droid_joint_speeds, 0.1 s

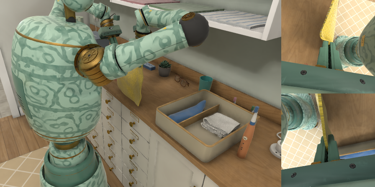R joints 134 42 -99 132 -91 91 -30, 343 -117 234, 3 13 -99, 100 0 3, 3. L joints 142 59 -116 138 138 -54 172, 346 102 239, 3 -61 -79, -100 -1 -2, 3. Torso joints 276. Base. Camera -200 -855 600, 52 70 -49, 81 -58 3

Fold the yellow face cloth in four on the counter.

[-0.06, -0.01, -0.12, -0.09, -0.18, -0.08, -0.03, 0.97, 0.00, -0.11, -0.15, -0.07, -0.28, 0.18, -0.02, 0.97, -0.005, 0.000, 0.000, 0.00]
